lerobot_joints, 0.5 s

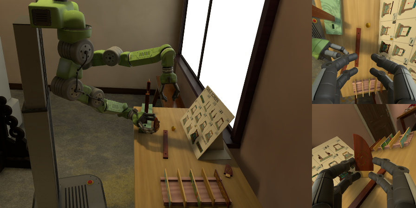R joints -40 -22 67 17 58 112 21, 487 -187 120, 58 -81 -6, -72 -48 -50, 35, tips 18 -25 146, 18 26 146, -18 17 145, -18 -16 144. L joints -33 29 64 15 141 120 -25, 577 -133 267, 13 -13 -98, 95 -28 16, 28, tips 18 22 146, 18 -22 147, -18 -22 147, -18 22 146. Torso joints 723. Base. Camera 37 -1317 842, 33 84 -43, 94 -32 8
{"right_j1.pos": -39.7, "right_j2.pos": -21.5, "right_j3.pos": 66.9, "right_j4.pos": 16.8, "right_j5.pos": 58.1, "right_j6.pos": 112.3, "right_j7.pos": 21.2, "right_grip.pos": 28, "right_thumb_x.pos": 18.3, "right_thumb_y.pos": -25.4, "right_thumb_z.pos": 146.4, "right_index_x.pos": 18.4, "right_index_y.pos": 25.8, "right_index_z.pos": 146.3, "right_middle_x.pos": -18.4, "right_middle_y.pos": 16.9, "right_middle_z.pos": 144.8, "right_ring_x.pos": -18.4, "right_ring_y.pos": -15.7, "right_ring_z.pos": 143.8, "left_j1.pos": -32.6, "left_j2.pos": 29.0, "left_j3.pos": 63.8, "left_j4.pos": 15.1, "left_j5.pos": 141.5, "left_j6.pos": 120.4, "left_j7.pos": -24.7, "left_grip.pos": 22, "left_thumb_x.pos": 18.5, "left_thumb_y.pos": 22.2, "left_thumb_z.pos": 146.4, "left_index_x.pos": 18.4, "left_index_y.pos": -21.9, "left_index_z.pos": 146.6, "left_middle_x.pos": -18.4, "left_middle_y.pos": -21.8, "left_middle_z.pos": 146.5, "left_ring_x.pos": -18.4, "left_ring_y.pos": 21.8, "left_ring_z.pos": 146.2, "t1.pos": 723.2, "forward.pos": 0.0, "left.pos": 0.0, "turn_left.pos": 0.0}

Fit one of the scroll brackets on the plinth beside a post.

{"right_j1.pos": -36.0, "right_j2.pos": -26.4, "right_j3.pos": 66.0, "right_j4.pos": 18.1, "right_j5.pos": 47.9, "right_j6.pos": 95.1, "right_j7.pos": 5.4, "right_grip.pos": 16, "right_thumb_x.pos": 18.3, "right_thumb_y.pos": -9.4, "right_thumb_z.pos": 140.4, "right_index_x.pos": 18.4, "right_index_y.pos": 5.4, "right_index_z.pos": 140.1, "right_middle_x.pos": -18.4, "right_middle_y.pos": 8.8, "right_middle_z.pos": 142.8, "right_ring_x.pos": -18.4, "right_ring_y.pos": -7.0, "right_ring_z.pos": 140.1, "left_j1.pos": -32.5, "left_j2.pos": 28.4, "left_j3.pos": 63.9, "left_j4.pos": 15.4, "left_j5.pos": 142.0, "left_j6.pos": 119.9, "left_j7.pos": -24.4, "left_grip.pos": 23, "left_thumb_x.pos": 18.5, "left_thumb_y.pos": 22.4, "left_thumb_z.pos": 146.5, "left_index_x.pos": 18.4, "left_index_y.pos": -22.2, "left_index_z.pos": 146.1, "left_middle_x.pos": -18.4, "left_middle_y.pos": -21.9, "left_middle_z.pos": 146.3, "left_ring_x.pos": -18.4, "left_ring_y.pos": 22.2, "left_ring_z.pos": 146.3, "t1.pos": 725.4, "forward.pos": 0.0, "left.pos": 0.0, "turn_left.pos": 0.0}
